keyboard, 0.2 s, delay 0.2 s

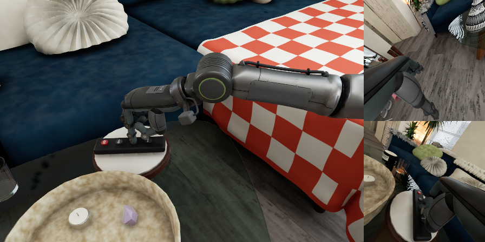R -132 426 471, -34 94 1, -89 -33 30, 0, tips 26 52 96, 21 57 148, 7 52 88, -12 48 79, -26 46 71. L -121 268 -488, 0 100 0, 99 0 -17, 114, tips 18 13 147, 25 -124 148, 5 -125 149, -15 -125 145, -33 -123 122. Camera 486, -3 63 78, 100 5 0

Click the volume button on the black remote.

R> a1 f8
